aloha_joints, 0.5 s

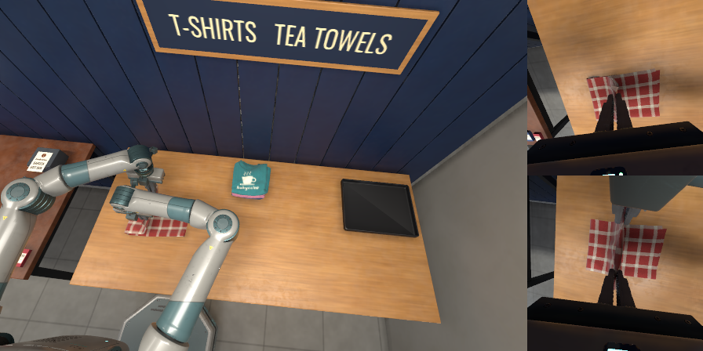R joints 90 22 -86 109 -92 84 -95, 555 3 964, 6 17 -98, 2 -99 -16, 7. L joints 97 5 -98 65 -82 96 62, 679 8 964, -8 17 -98, 3 -99 -17, 7. Torso joints 682. Base. Camera 278 -496 1970, 47 2 -88, 10 -99 4
[1.687, 0.079, -1.717, 1.141, -1.426, 1.677, 1.083, 0.05, 1.565, 0.389, -1.496, 1.895, -1.607, 1.471, -1.651, 0.05, 0.682, 0.000, 0.000, 0.000]

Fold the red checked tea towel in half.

[1.586, -0.129, -1.777, 0.896, -1.482, 1.648, 1.063, 0.05, 1.435, 0.576, -1.523, 1.971, -1.704, 1.355, -1.771, 0.05, 0.682, 0.000, 0.000, 0.000]
